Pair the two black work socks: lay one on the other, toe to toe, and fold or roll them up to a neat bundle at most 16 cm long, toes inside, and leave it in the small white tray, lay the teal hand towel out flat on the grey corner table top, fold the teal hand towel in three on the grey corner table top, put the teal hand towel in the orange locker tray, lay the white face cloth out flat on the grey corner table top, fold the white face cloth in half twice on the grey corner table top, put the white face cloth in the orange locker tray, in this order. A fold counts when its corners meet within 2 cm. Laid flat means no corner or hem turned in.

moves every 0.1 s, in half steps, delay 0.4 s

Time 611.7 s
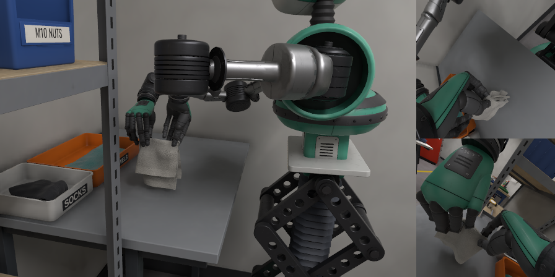C517 R458580492506594466483468407005t518531625i522550626m509552627r488547622l472549609e531554563 L482580489478594472483468407003t511464624i517445624m503446626r487449622l472449610e489515398

L500500502
hold
hold
hold
hold
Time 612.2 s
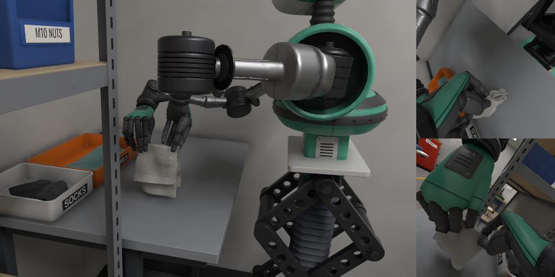C517 R458580482504591458484459410005t518532625i522551626m509553628r488547622l472549609e531558558 L482580479477590463483459410003t512464624i517445624m503446626r487449622l472449610e491514392

hold
hold
hold
hold
hold
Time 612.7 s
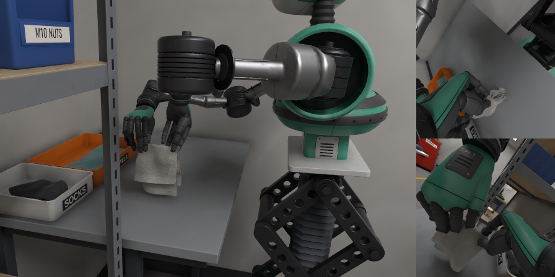C517 R458580482504591458484459410005t518532625i522551626m509553628r488547622l472549609e531558558 L482580479478590463483459410003t512464624i517445624m503446626r487449622l472449610e491514392

hold
hold
hold
hold
hold
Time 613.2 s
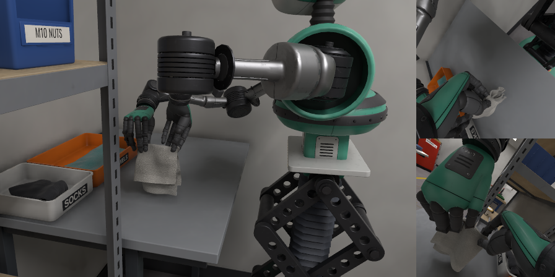C517 R458580482504591458484459410005t518532625i522551626m509553628r488547622l472549609e531558558 L482580479478590463483459410003t512464624i517445624m503446626r487449622l472449610e491514393

hold
hold
hold
hold
hold
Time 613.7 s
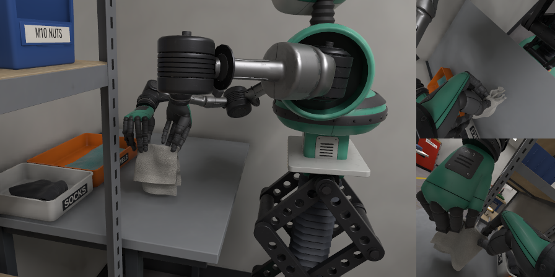C517 R458580482504591458484459410005t518532625i522551626m509553628r488547622l472549609e531558558 L482580479478590463483459410003t512464624i517445624m503446626r487449622l472449610e491514393

hold
hold
hold
hold
hold
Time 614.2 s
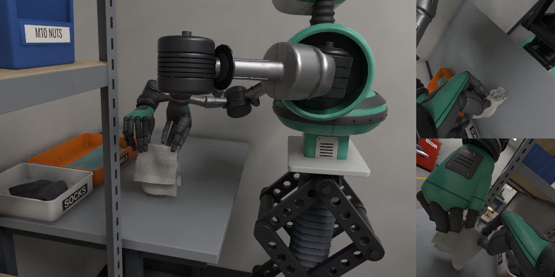C517 R458580482504591458484459410005t518532625i522551626m509553628r488547622l472549609e531558558 L482580479478590463483459410003t512464624i517445624m503446626r487449622l472449610e491514393

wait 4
R505516522 L505516520
R510532545 L510530545
R515536563 L515534563r500502500
R517528569 L517526571e479508569
R517522571 L517522573e483506571
R517524571 L517522571e487510573
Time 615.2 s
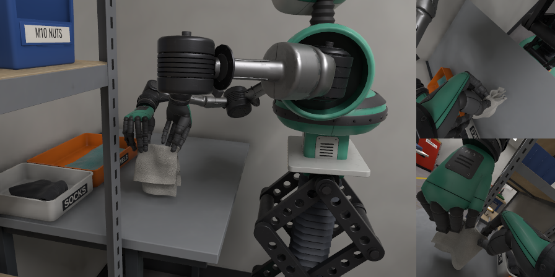C517 R459582484504591458484459410005t518532625i522551626m509553628r488547622l472549609e533560560 L483582481478590463483459410003t512464624i517445624m503446626r487449622l472449610e489515397

R517526573 L519526573e491514574
R519534575 L521532575
R516532577 L518532577
R516534577e523494525 L517532575
R517536575e521494523 L519536573
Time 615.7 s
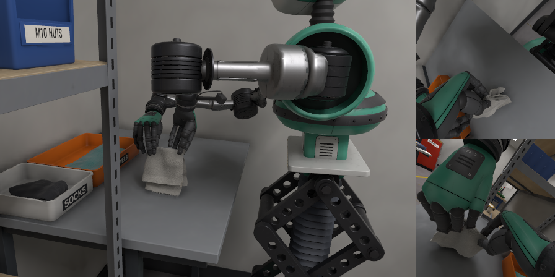C517 R462588500504591458484459410005t518532625i522551626m509553628r488547622l472549609e540561567 L486588497478590463484459410003t512464624i517445624m503446626r487450622l472449610e486517412

R519538573e519496519 L519538573
R519542571e517502515 L519542573
R517540571 L517540571
R515540561 L513538561e523538557
R512536553 L512536551e526546545
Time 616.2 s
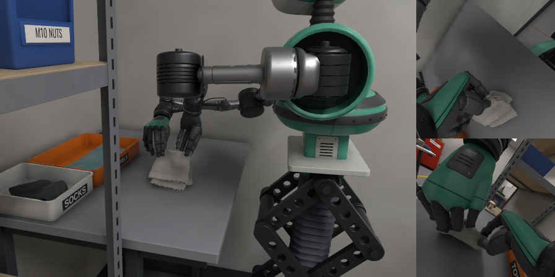C517 R467597519504591458484459410005t518532625i522551626m509553628r488547622l472549609e547561574 L491597516478590462484459411003t512464624i517446624m503446626r487450623l472449610e486523432

R510532547 L510532545e528550537
R510526545 L510528543e530548537
R512518543 L510520543e530542535
R512512545 L510510543e530534535
R510508545 L510504543500498500500e532528536
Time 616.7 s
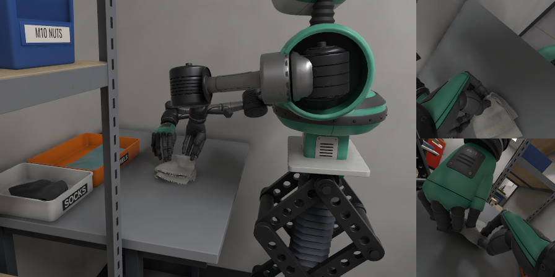C517 R471608537504591458484459410005t518532625i522551626m509553628r488547622l472549609e550562576 L495608534477590463483459410003t512464624i517446624m503446626r487450623l472449610e493534450

R510508543500498498500 L508504538e532524536
R507508526 L505504526e523516523
R504506510 L502502510
hold
hold
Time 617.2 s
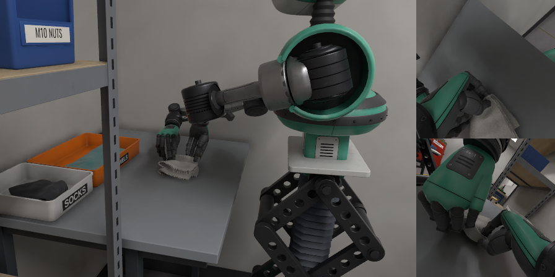C517 R473611547503590457484458410005t518532625i522551626m509553628r488547622l472549609e551561578 L498611544477590463484459410003t512464624i517445624m503446626r487450623l472449610e500542458

R500480496510500498500 L498474494508500498500
R498456492518500497500 L496450490516500497500
R497438488522500495500 L495434486520500497500
R495432484520500495500 L495434486520500495500
R495426488520500495500 L496430490520500495500
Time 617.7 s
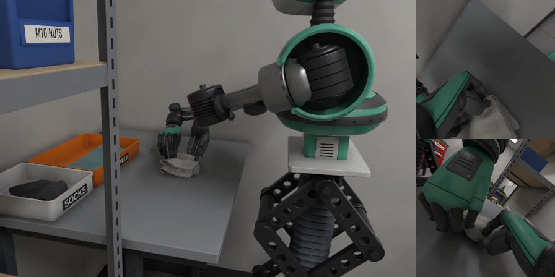C517 R474611550504590457485458410005t518532625i522551626m509553628r488547622l472549609e550560578 L499611547478590463484459410003t512464624i517445624m503446626r487450623l472449610e503544461

R496424492520500495500m496485492 L498426492518500495500
R498418498518500495500e493462520 L500420496518500497500e479478467
R500416498518500497500 L498416500518500497500
R500414500518500497500 L500414500518500495500
R500414500518500495500 L500416500518500495500
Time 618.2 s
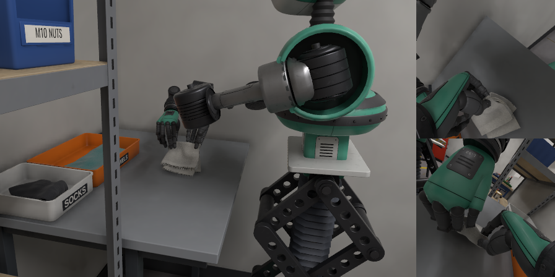C517 R474597548508596473483475405004t518532625i522550626m509553627r488547622l472549609e552555583 L498597545481596478483475405003t511463624i517445624m503446626r487450623l472449610e495542449

R500412500518500495500 L500416500518498495500
R500418500518500495500m500485492 L500420500516500495500
R500448500 L500448500510500496500
R500480500 L500480500
hold
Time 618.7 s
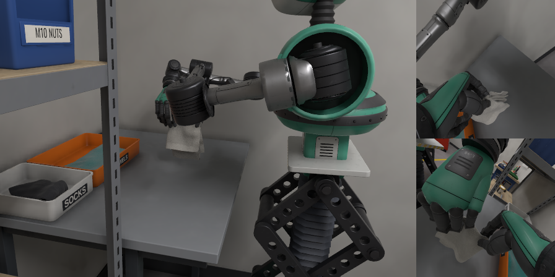C517 R474574548512599491482493402004t517532625i522550625m505552627r488547622l472549609e548544587 L498574545485599496482493402003t511463624i517444624m503445626r487449623l472449610e490536441

hold
hold
R500500498502500500500
hold
hold
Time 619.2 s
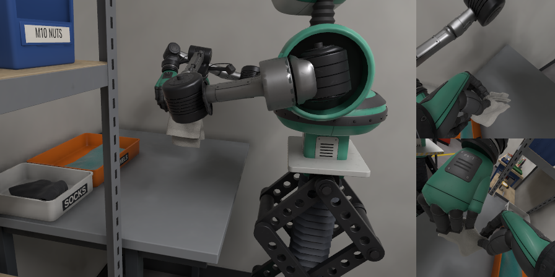C517 R474565549514599497482499402004t517531625i522549625m506552627r488547622l472549609e546541587 L498565546487599502482500402003t511463624i517444624m503445626r487449623l472449610e490535439

hold
hold
R500498500
hold
hold
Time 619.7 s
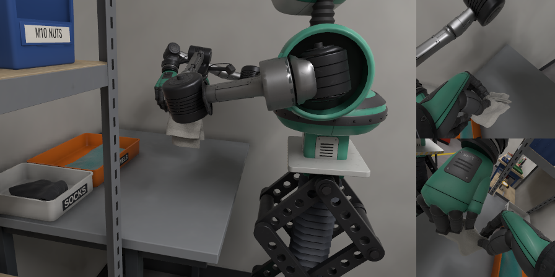C517 R474565549514599498482500402004t517531625i522549625m506552627r488547622l472549609e546541587 L498565546487599502482500402003t511463624i517444624m503445626r487449623l472449610e490535439

hold
hold
hold
hold
hold
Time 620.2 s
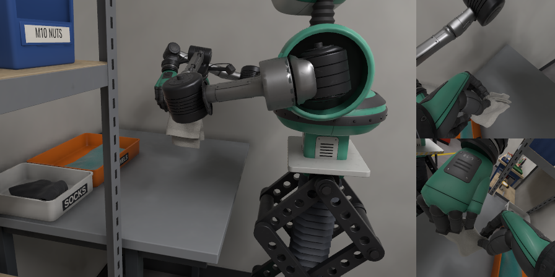C517 R474565549514599498482500402004t517531625i522549625m506552627r488547622l472549609e546541587 L498565546487599502482500402003t511463624i517444624m503445626r487449623l472449610e490535439

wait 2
Lt508464482i503518493m502512494r501501499l500499500
Lt506479491i503509496m502503496r500494500l499494500
Lt504501499i502494500m501491499r500483501l499486501
Lt502513501i500487501m501488499r500483499l500483500
Lt502515501i501487501m500488500r501488499l501489499
Lt501513500l501493499
Lt500504500i500498500m500498500
hold
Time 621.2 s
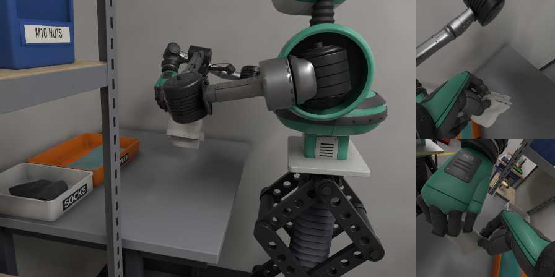C517 R474565549514599498482500402004t517531625i522549625m506552627r488547622l472549609e546541587 L498565546487599502482500402009t514464624i521440625m504439625r487438623l471438610e490535439

Lt500498500
hold
hold
hold
hold
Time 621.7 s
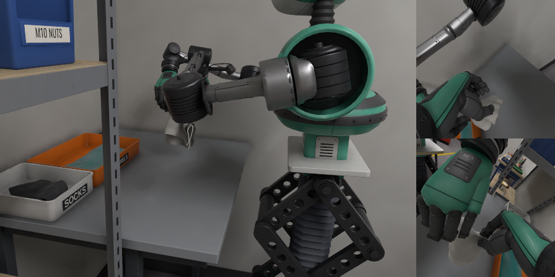C517 R474565549514599498482500402004t517531625i522549625m506552627r488547622l472549609e546541587 L498565546487599502482500402032t515477625i521430626m504430625r488430622l472429609e490535439

hold
hold
hold
hold
hold
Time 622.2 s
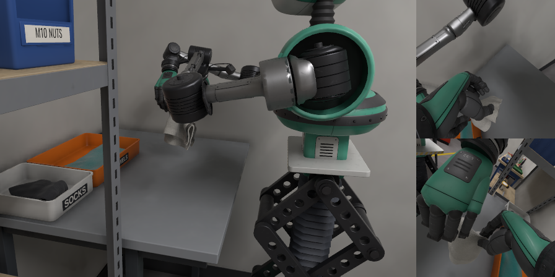C517 R474565549514599498482500402004t517531625i522549625m506552627r488547622l472549609e546541587 L498565546487599502482500402030t515476624i521430626m504430625r488430622l472429609e490535439

hold
hold
hold
hold
hold
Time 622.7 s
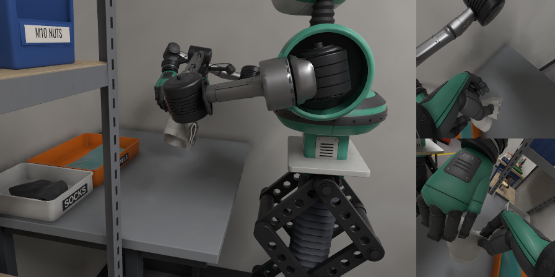C517 R474565549514599498482500402004t517531625i522549625m506552627r488547622l472549609e546541587 L498565546487599502482500402030t515476624i521430626m504430625r488430622l472429609e490535439

hold
hold
hold
hold
hold
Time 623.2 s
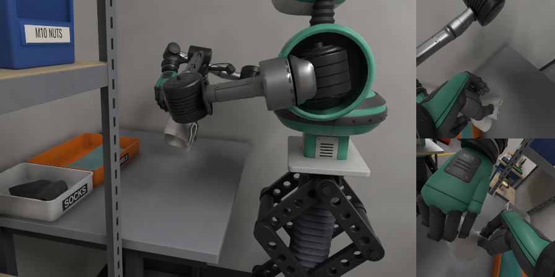C517 R474565549514599498482500402004t517531625i522549625m506552627r488547622l472549609e546541587 L498565546487599502482500402030t515476624i521430626m504430625r488430622l472429609e490535439

hold
hold
hold
hold
hold
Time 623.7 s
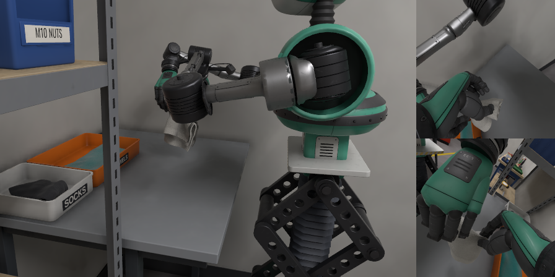C517 R474565549514599498482500402004t517531625i522549625m506552627r488547622l472549609e546541587 L498565546487599502482500402030t515476624i521430626m504430625r488430622l472429609e490535439

hold
hold
hold
hold
hold
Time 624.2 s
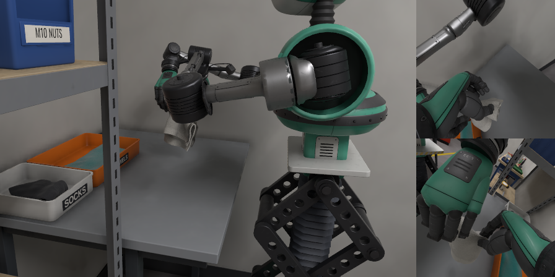C517 R474565549514599498482500402004t517531625i522549625m506552627r488547622l472549609e546541587 L498565546487599502482500402030t515476624i521430626m504430625r488430622l472429609e490535439

hold
L503488482502502500500t500506500i500495500m500495500r500495500l500494500
L504478466504504500500t500511500i500489500m500489500r500489500l500488500
L496482462512514503500t500515500i500486500m500486500r500488500l500486500
L489494469520524503500m500490500r500490499
L485504473524530505500l500496500
